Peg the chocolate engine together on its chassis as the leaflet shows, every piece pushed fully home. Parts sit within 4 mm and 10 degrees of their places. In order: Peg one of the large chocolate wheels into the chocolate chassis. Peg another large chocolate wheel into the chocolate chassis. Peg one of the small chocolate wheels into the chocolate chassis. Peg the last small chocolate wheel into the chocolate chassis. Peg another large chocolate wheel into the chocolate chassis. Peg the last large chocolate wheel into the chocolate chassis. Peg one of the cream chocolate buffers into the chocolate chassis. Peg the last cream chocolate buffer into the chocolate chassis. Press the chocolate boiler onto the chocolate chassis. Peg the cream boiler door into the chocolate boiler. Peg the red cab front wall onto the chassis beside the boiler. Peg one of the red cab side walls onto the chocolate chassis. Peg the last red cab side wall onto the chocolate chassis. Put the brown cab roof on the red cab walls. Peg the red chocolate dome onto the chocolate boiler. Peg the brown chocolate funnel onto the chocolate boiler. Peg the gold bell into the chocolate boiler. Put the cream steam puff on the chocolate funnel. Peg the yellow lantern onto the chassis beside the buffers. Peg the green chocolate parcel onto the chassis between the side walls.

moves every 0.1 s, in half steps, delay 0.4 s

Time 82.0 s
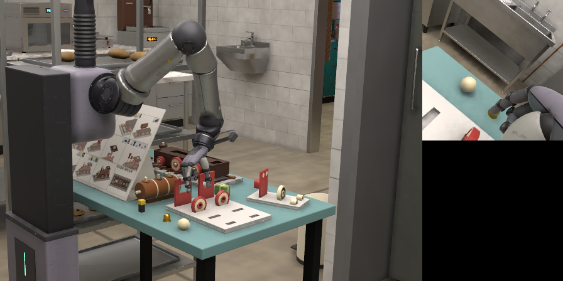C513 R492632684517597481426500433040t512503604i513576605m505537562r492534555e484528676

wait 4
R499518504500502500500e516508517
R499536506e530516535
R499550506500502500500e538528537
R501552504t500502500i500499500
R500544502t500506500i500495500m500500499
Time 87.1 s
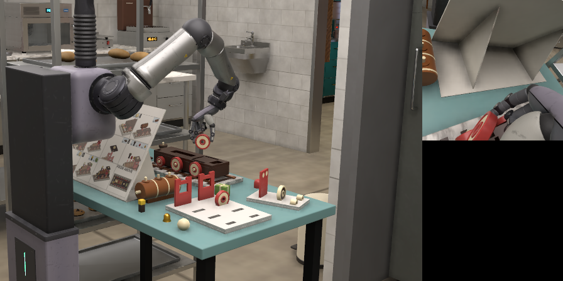C513 R495616769507595469406517529028t512511605i513566605m505538553r492536547e488530724

R498600588499544494500
R499608543499532496500
R498594511
R497574496
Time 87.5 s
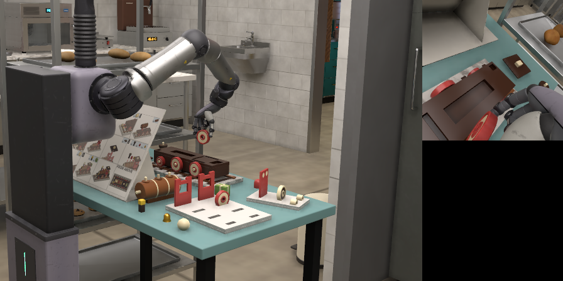C513 R495621796500594465423522560028t512511605i513566605m505538553r492536547e485541742

R497546495
hold
hold
hold
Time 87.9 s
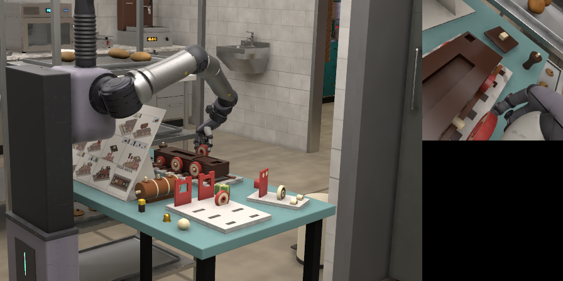C513 R495636801496593464432524570028t512511605i513566605m505538553r492536547e486551747

hold
hold
hold
hold
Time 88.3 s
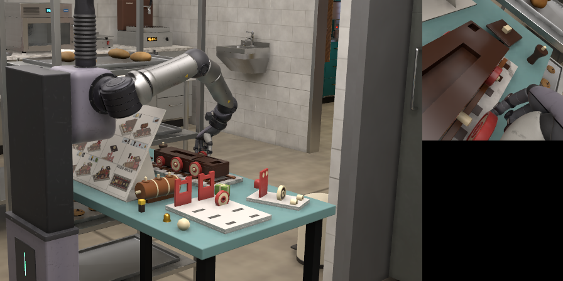C513 R495640801496593465433524570028t512511605i513566605m505538553r492536547e487552747

R498498498
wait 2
R496498501500498500500
R494498501500496500500
R491498498
R489498494500496500500
R488498490
R490498490
R490498490
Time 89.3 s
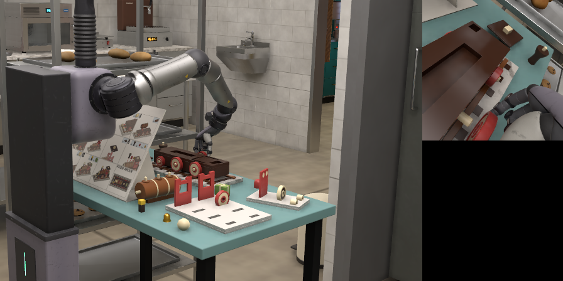C513 R494640801497593465432524569028t512511605i513566605m505538553r492536547e487552747

R490498490
R490498492
hold
hold
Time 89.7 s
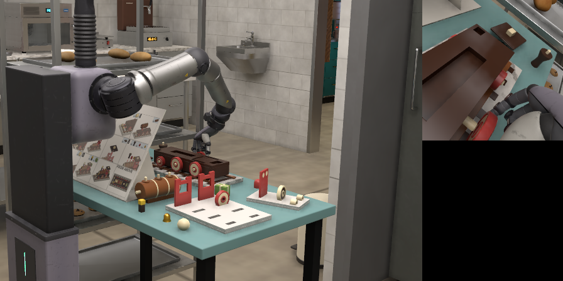C513 R493640799497593465431524568028t512511605i513566605m505538553r492536547e487551746

Rt502513499
hold
hold
R495498497
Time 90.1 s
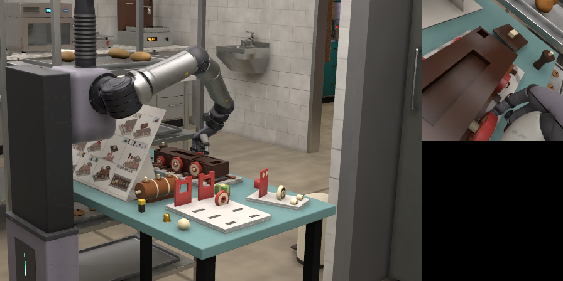C513 R492640798497593465431524568028t512511605i513566605m505538553r492536547e487550746

R490498492
R485498487
R483498485
R485498489
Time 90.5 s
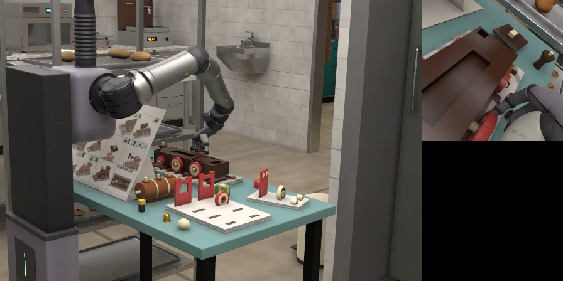C513 R492640798497593464431524568028t513511605i513567605m505538553r492536547e487550746

Rt500509499i500491499
Rt501503500i500497500
Rt501499500i500501500
R498498498t502498500i501502500
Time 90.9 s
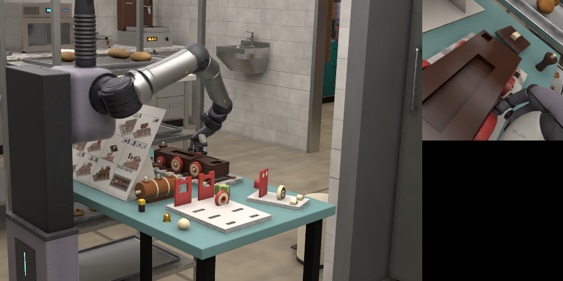C513 R490639796497594465431524568028t513511605i513567605m505538553r492536547e487548744

R498500500t502497500i501503500
Rt501496500i500504500
Rt500494500i500505500m500499504r500499504
Rt500494500i500504500m500498506
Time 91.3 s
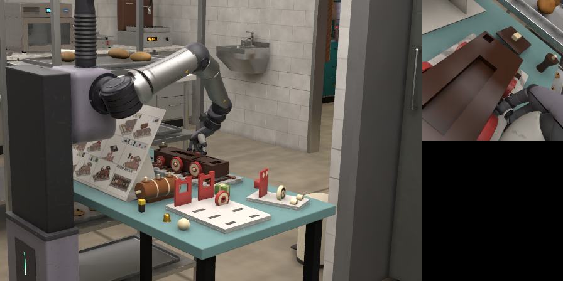C513 R490639796497593465431524568031t512509605i512568605m505538553r492536547e487547744

Rt500498500m500499506r500499505
Rm500500505r500499505
Rm500501504
hold
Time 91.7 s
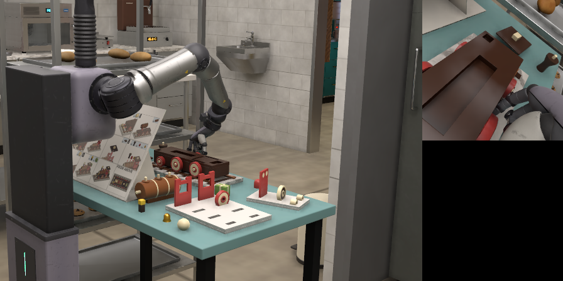C513 R490640796497593464431524568039t513504605i513574605m505536556r492535550e487548745

Rr500500501
hold
hold
hold
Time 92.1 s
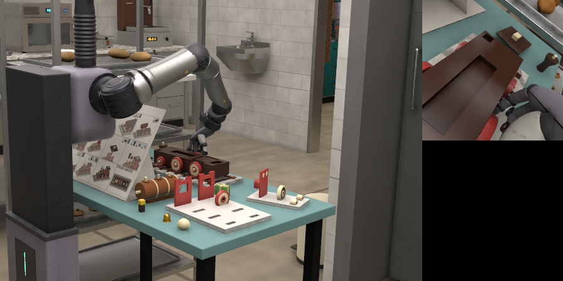C513 R490640796497593465431524568039t513503605i513574605m505537562r492534555e487548745

R498478502
R499456506t500499500i500501500
R498420511500492500500e481458496
R498396502500482502500i500501500
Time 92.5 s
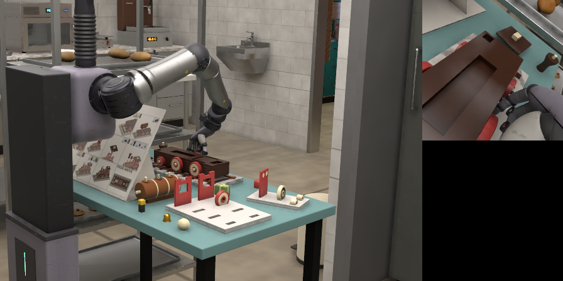C513 R490640796497593465431524568039t513503605i513574605m505537562r492534555e487548745

R508402458503470504500
R517424405505458505500
R524454360506446507500
R528474341504436509500
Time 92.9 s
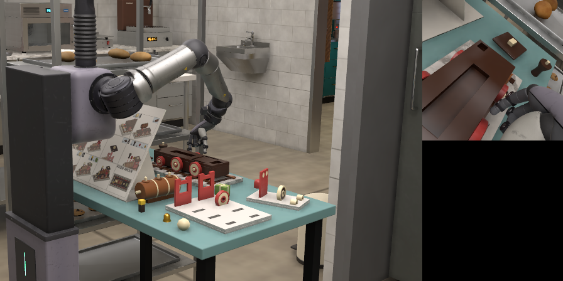C513 R490630797498593465428523566040t513503605i513575605m505537562r492534555e485542744

R529488333504430511500
R528494331502426512500
R528498331502422512500e516480409
R528500331500420512500
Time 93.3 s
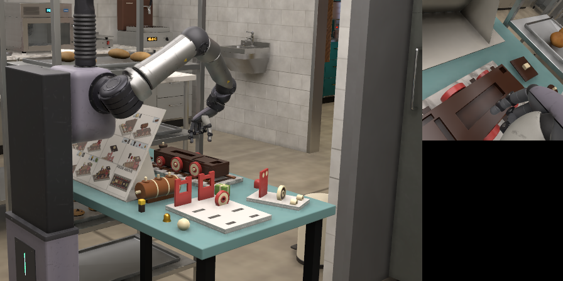C513 R494620779504595468413519545041t513503605i513575605m505537562r492534555e488533731

R528500331499420513500
R528500331497420513500
R528500331497422513500
R528502331494426511500
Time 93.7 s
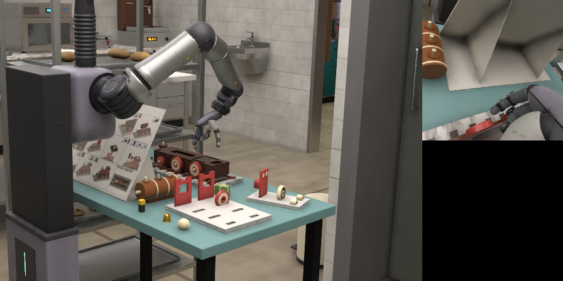C513 R499620753511596473401513506041t513503605i513575605m505537562r492534555e491530715

R528512331494432511500
R528524339494438509500
R522542367493450507500
R516554399495462505500
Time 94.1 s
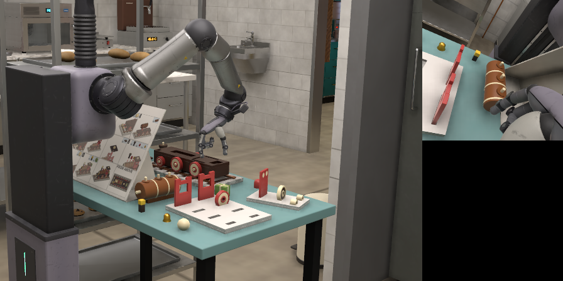C513 R504620726515596478407506464041t513503605i513575605m505537562r492534555e490527700

R510556439496474503500
R504552469
R501534487498492500500
R499518496
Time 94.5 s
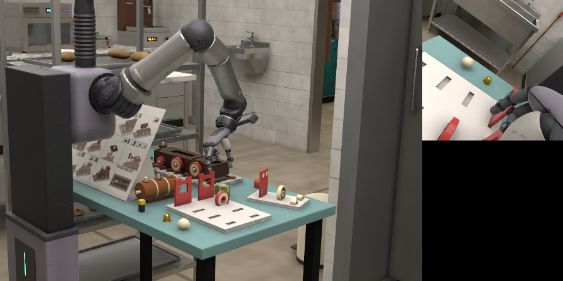C513 R508625703517597481421501439041t513503605i513575605m505537562r492534555e490528689

hold
hold
hold
R498520500
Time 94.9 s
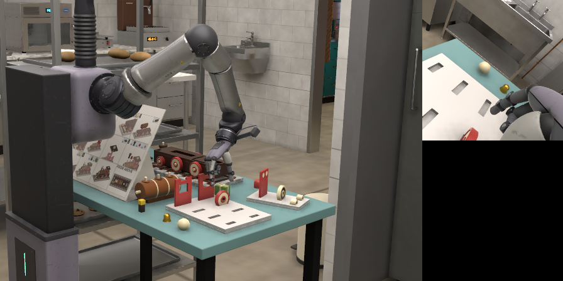C513 R509632699517597481425500433041t513503605i513575605m505537562r492534555e492531690

R498540502
R498554502
R498554502t500502500i500498500
R496544503t500503500i500495500
R496532501t500502500i500499500
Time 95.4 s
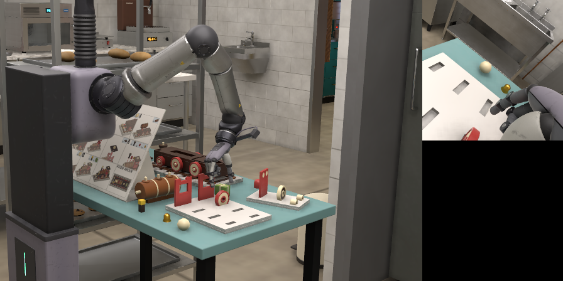C513 R509634699517597481425500433041t513503605i513575605m505537562r492534555e493533691

Rt500502500i500497500
R498508500t499500500i500502500
hold
Rt500502500i500495500
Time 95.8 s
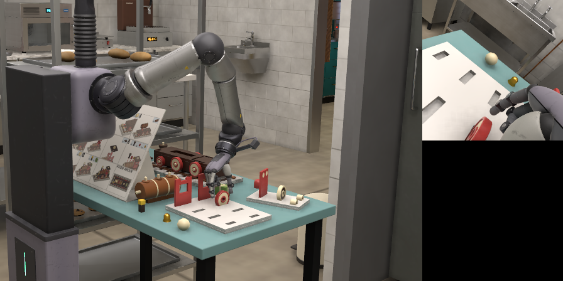C513 R509642699517597481425500433037t513505605i513572605m505537562r492534555e497538694

Rt500509500i500494500
hold
Rt500503500i500496500
Rt500499500i500496500
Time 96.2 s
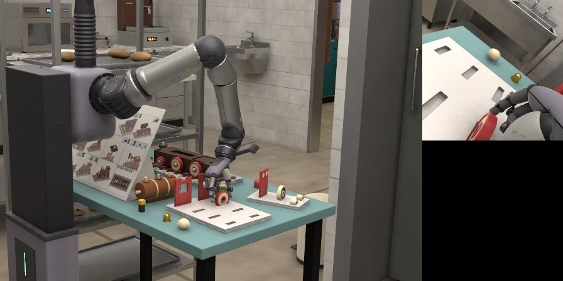C513 R509644699517597481425500433036t512505605i513572605m505537562r492534555e497539694

Rt501504499i501491499m500500498r500500499
Rt501510499i501488499m500500497r500500497
Rt501511499i501490499
Rt501513499i501489499m500500497
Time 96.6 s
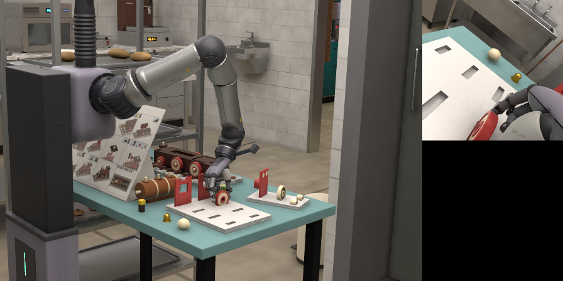C513 R509644699517597481425500433030t512510605i513568605m505537562r492534555e497539694

Ri501489498r500500498
Rm500500497r500500498
Ri500488498r500500498
hold
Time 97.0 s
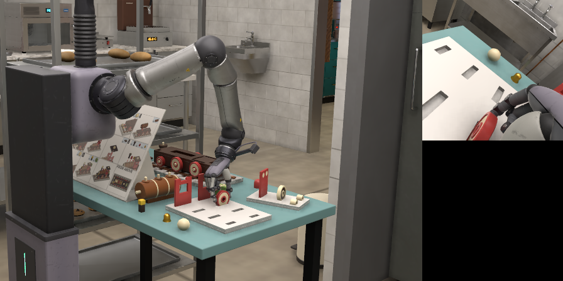C513 R509644699517597481425500433029t513510605i513565605m505537558r492534551e497539694

Rm500500498r500500498
hold
R498496500
R498488500t500513499m500501498r500501499
R498476502500502500500
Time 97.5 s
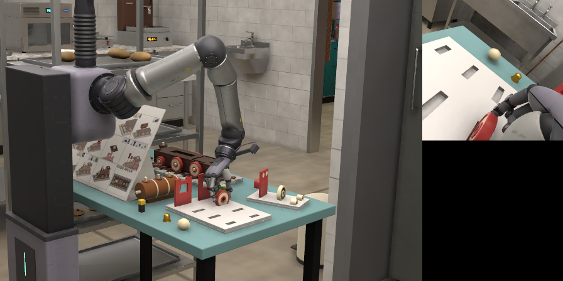C513 R509644699517597481425500433029t513510605i512565605m505537555r492534549e497539694

R499456504500506498500
R498434509500512498500r499501499
R497404527501524496500
R498382551503538495500
R499384592505552493500
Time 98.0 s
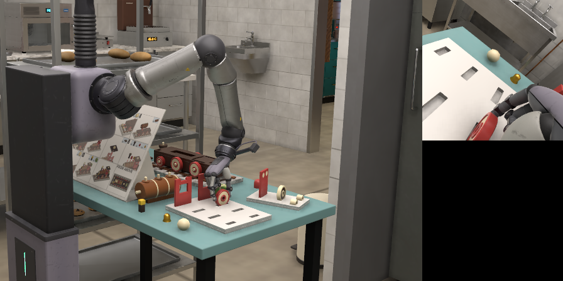C513 R509642699517597481425500434029t513510605i512565605m505538553r492535548e496537693

R498402629504564491500
R498434658504572491500
R500462676504578489500
R499484682502582489500
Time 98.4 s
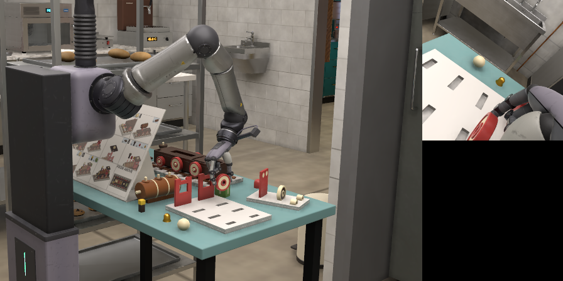C513 R509627704517596479416503445029t512510605i512565605m505538553r491536547e490528691

R500494686501584487500
R498500686500586488500
R498502686499586486500
R498506686498582488500
